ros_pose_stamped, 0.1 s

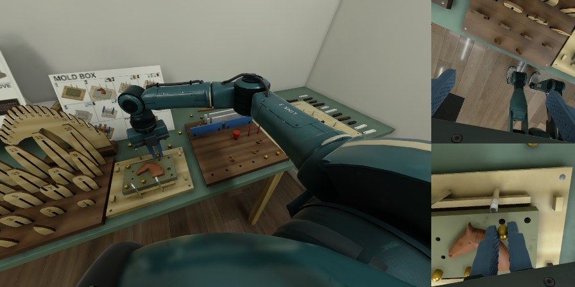R 512 -48 50, -1 -1 -100, -2 -100 1, 12. L 438 325 298, 0 0 -100, 0 -100 0, 110. Base. Head -31 43. Camera 100 -43 432, 62 -38 -68, -52 -85 0
right_pose: {position: {x: 0.5119, y: -0.0484, z: 0.0498}, orientation: {x: 1.000, y: -0.009, z: -0.004, w: 0.004}}
right_gripper: {position: 0.0123}
left_pose: {position: {x: 0.4381, y: 0.3249, z: 0.2977}, orientation: {x: -1.000, y: 0.000, z: 0.000, w: 0.000}}
left_gripper: {position: 0.1100}
base: {forward: 0.0000, left: 0.0000, turn_left: 0.000}
head: {pan: -0.549, tilt: 0.750}

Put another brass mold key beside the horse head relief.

right_pose: {position: {x: 0.5131, y: -0.0478, z: 0.0473}, orientation: {x: 1.000, y: -0.009, z: -0.001, w: 0.002}}
right_gripper: {position: 0.0003}
left_pose: {position: {x: 0.4380, y: 0.3247, z: 0.2977}, orientation: {x: -1.000, y: -0.001, z: 0.000, w: 0.000}}
base: {forward: -0.0001, left: -0.0002, turn_left: 0.000}
head: {pan: -0.548, tilt: 0.750}
